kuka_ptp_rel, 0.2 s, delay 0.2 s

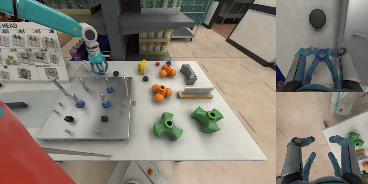R joints 37 68 -48 115 72 -86 -1, 381 -339 1015, -1 0 -100, 62 79 0, 54, tips 0 -34 123, 33 0 123, 0 34 123, -34 0 123. L joints 40 61 -71 71 -101 56 -88, 435 469 851, 1 0 -100, -30 -95 0, 28, tips 0 20 122, 20 0 122, 0 -21 122, -21 0 122. Torso joints 621. Base. Head 30 50. Camera 143 39 1211, 56 32 -77, 50 -87 0

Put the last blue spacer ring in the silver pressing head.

R: GRIP(54.1)
L: PTP_REL {A1 0.23, A2 2.77, A3 0.45, A4 4.45, A5 -0.24, A6 1.26, A7 5.12}
L: GRIP(13.1)
